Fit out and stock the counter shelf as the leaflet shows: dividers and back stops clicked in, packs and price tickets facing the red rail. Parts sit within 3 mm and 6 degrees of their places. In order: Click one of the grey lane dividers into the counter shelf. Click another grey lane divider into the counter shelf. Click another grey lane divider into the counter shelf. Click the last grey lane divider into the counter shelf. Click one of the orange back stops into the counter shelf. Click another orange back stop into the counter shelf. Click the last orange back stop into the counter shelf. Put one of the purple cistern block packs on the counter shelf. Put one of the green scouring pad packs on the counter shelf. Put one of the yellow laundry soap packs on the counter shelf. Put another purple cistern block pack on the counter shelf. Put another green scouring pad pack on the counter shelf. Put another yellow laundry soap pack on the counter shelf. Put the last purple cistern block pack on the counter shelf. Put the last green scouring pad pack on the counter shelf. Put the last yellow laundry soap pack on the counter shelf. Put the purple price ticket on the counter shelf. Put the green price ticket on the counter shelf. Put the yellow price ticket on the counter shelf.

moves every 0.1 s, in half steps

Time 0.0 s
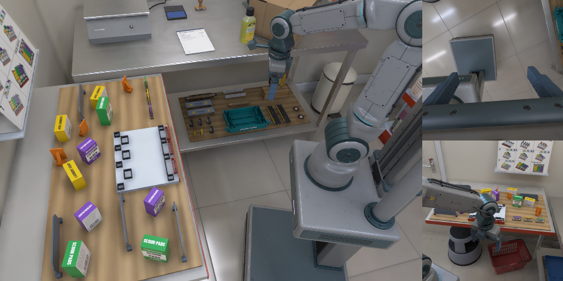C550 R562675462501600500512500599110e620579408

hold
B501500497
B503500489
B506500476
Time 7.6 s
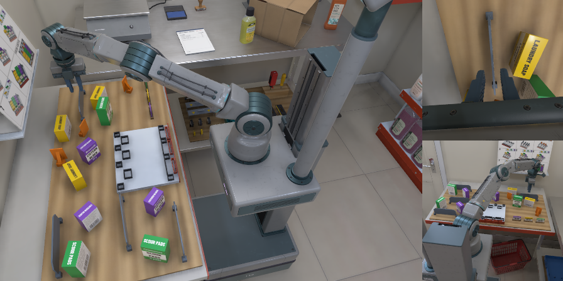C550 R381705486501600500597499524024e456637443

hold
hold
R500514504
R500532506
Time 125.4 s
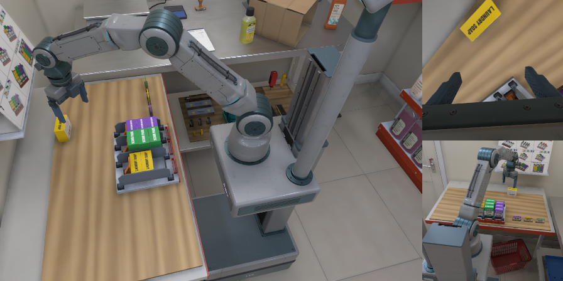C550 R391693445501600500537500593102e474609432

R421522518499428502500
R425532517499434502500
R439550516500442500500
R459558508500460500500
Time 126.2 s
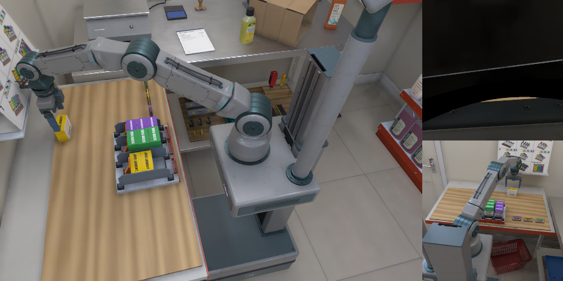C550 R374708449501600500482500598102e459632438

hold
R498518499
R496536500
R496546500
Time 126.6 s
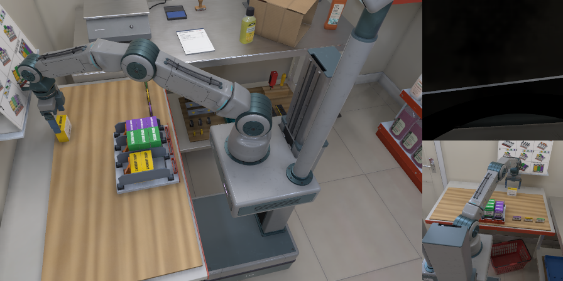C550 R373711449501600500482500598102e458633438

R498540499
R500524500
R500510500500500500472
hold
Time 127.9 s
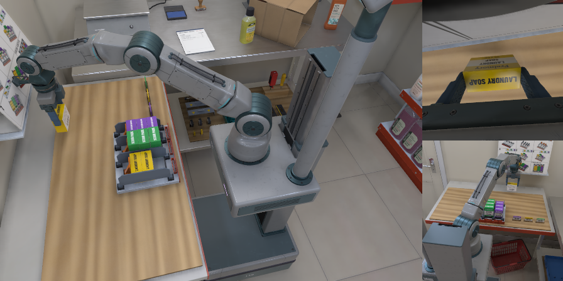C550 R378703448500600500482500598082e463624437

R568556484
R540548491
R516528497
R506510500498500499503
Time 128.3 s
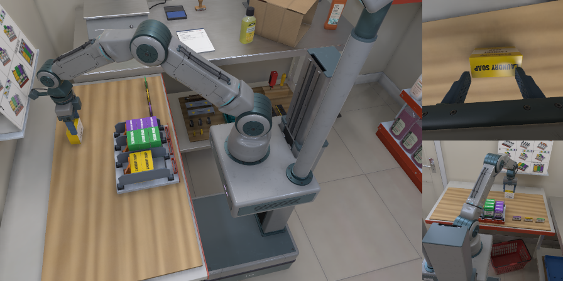C550 R388712445501600500482500598071e467617436

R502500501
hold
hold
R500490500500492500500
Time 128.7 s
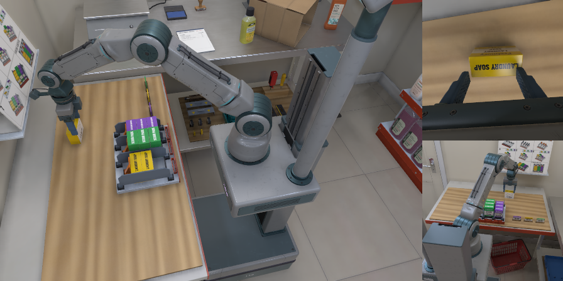C550 R388712446501600500482500598074e467617437

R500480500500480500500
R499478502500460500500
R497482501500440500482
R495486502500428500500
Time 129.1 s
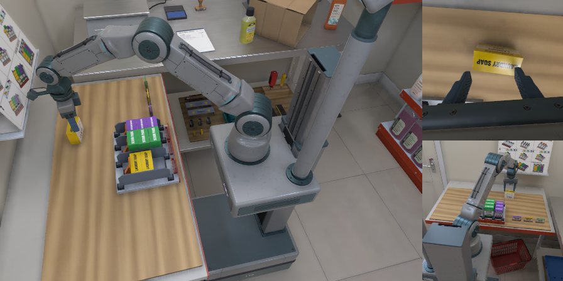C550 R388709446501600500456501590056e468616439

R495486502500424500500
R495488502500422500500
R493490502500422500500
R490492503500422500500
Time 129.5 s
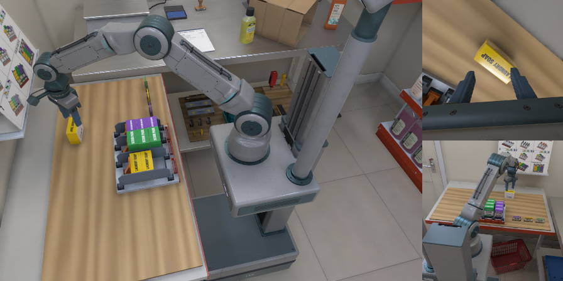C550 R387706446501600500415501553056e469617443

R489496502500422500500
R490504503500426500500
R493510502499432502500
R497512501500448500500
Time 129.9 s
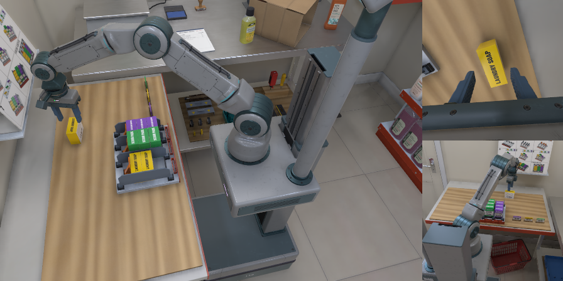C550 R385706446500600500400500502056e468619447

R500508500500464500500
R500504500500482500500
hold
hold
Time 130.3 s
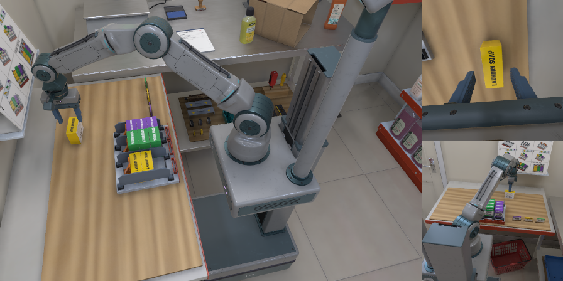C550 R385707447501600500401501486056e467620448

hold
R500512500500500500500
R498526499
R498532499
R501526498
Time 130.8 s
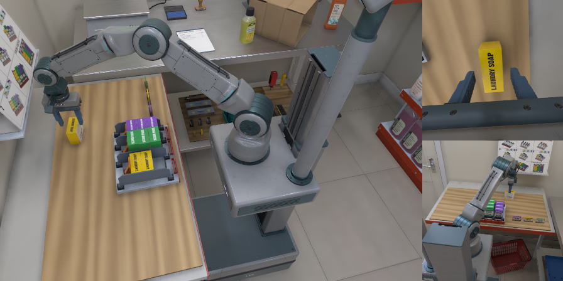C550 R384712446501600500401501486056e466622448

R503516499
R500506500499498502472
hold
R500498500500500500500
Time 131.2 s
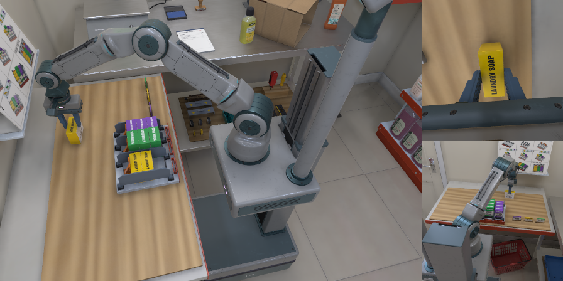C550 R385714446500600500401500485035e466622448

hold
R500496500
R503480499500508500500
R508458496500518500490
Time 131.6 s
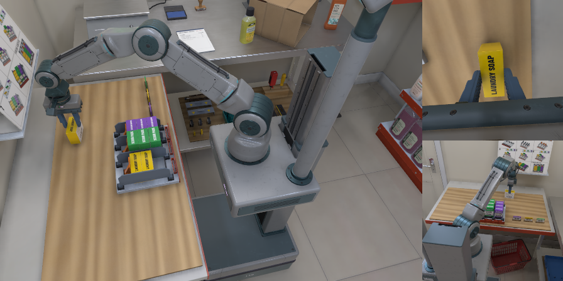C550 R385713446500600500401500487035e466622448

R524438487500536500500
R542426479500552500500
R559428473500566500500
R569436468500572500500
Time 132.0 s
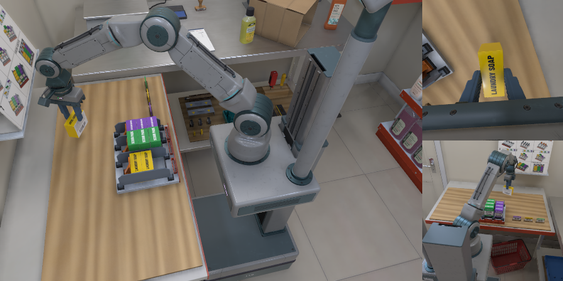C550 R392699443500600500402500522035e475610444

R574446468500574500500
R573452465499574497500
R572458467499576497500
R572464467499578497500
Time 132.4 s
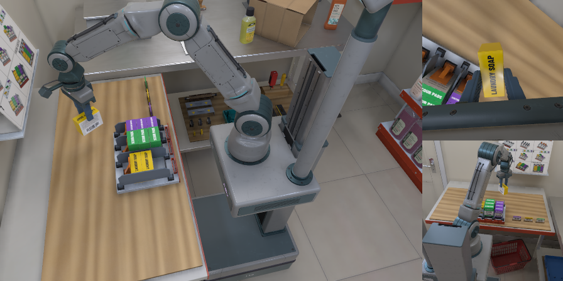C550 R408689436500600500427500569035e489597436

R573466465500578500500
R575468466500576500500
R574472468501576498500
R572476467499576497500
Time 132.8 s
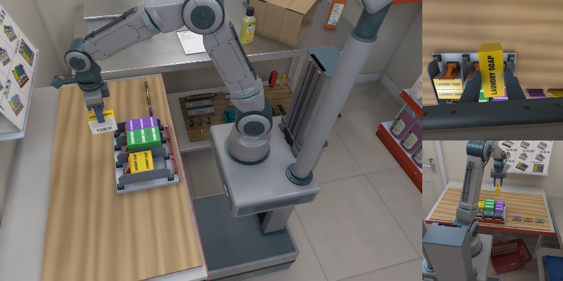C550 R423683429500600500475500597035e503588430

R573478465498578499500
R575480466500578500500
R577482465501576498500
R578486463499576497500
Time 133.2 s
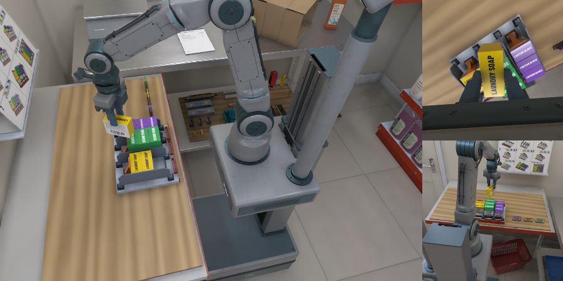C550 R439679422500600500530500596035e518582426

R580490463498576499500
R584494463500576500500
R585504461501576498500
R583516460499574497500
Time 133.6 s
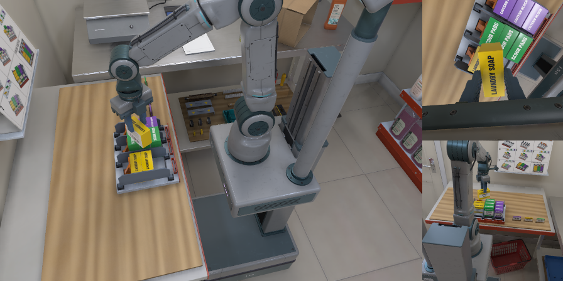C550 R456678414500600501575500566035e533579426

R575536464498570499500
R562552472500562500500
R536554483500544500500
R514546492498526499500
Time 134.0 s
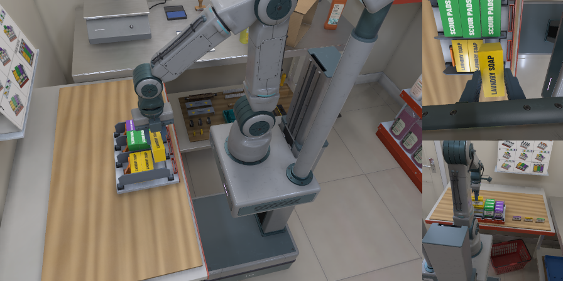C550 R468687408500600501596500529035e538579426

R503526499
R502510501500504500500
hold
R500498500
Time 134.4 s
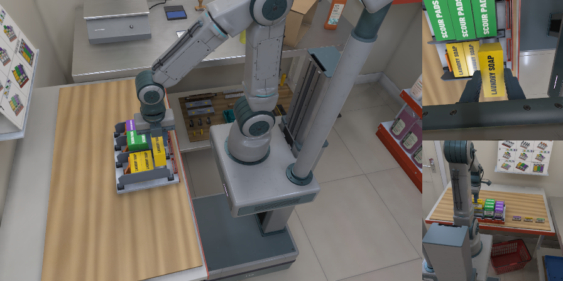C550 R469691408500600500597500524035e536579426

hold
hold
R497514503
R496532505503500499500
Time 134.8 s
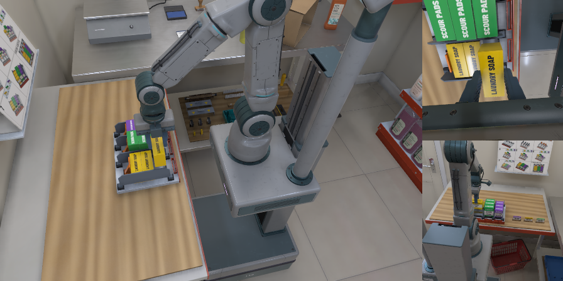C550 R469693408500600500597500524035e536579426

R495552502
R496562500
R496556500
R496544500
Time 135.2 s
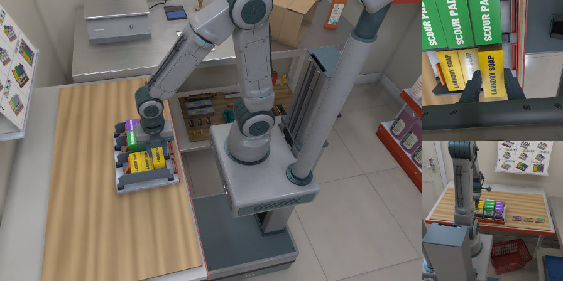C550 R468704408501600501597499524035e525581424

R498532499
R500526500
R500514500
hold
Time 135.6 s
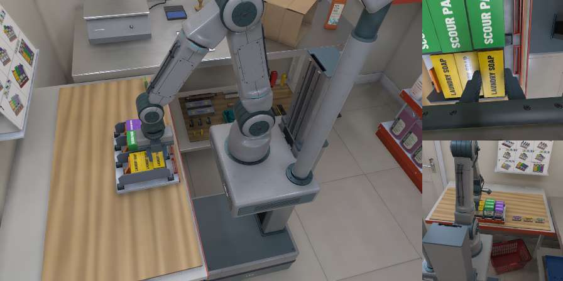C550 R468709408501600501597499524035e520582423

hold
R500502500500500500510
R500502500500500500507
hold
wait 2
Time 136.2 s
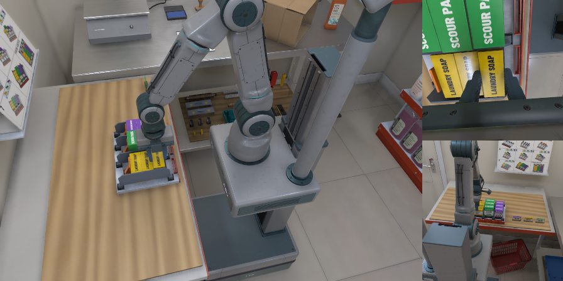C550 R468709408500600501597500524042e521582423

hold
hold
hold
R499492502
R499474504
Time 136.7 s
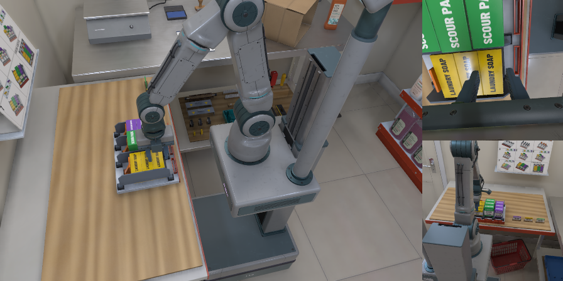C550 R468708408500600501597499524042e521582423

R494454521
R488440549
R482446583500500500482
R475466608
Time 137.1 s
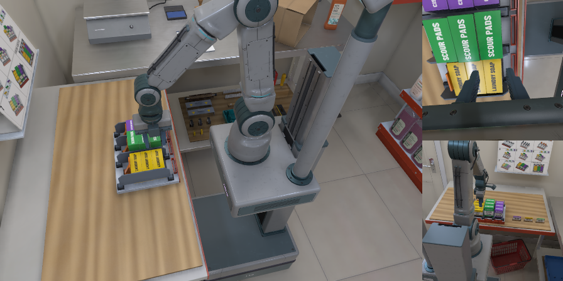C550 R465698418500600501597500524030e529580426

R473488620
R471502624
R473512626
R473520626
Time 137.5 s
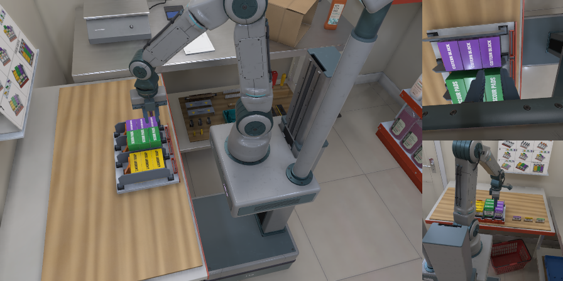C550 R460697443501600500597499524024e524581430

R471528624
R473534620
R475542612
R477548602e436530551
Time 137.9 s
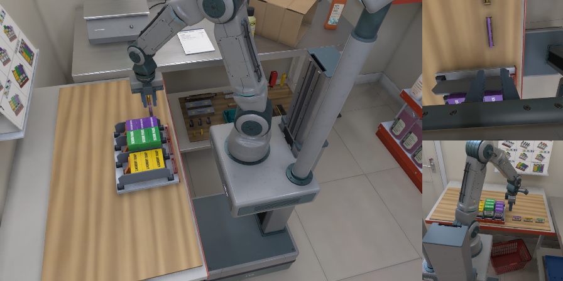C550 R454704467501600500597499524024e510585438

R484546579e448528549
R491540548
R494528521
R498514506
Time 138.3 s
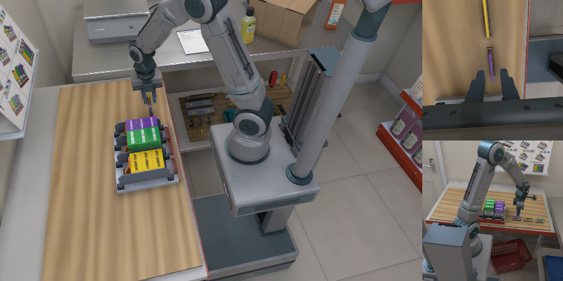C550 R451712479501600500597499524024e502590445

R499504502
hold
hold
R500518496
